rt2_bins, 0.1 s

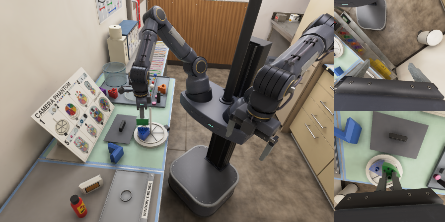R 459 -167 130, 0 0 -100, -51 -86 0, 15. L 397 323 307, 0 0 -100, 0 100 0, 110. Base. Camera 854 459 758, -52 -58 -63, -76 64 4

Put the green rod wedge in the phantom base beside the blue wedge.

0 128 128 121 128 128 128 255 128 128 128 128 128 128 0 128 128 128
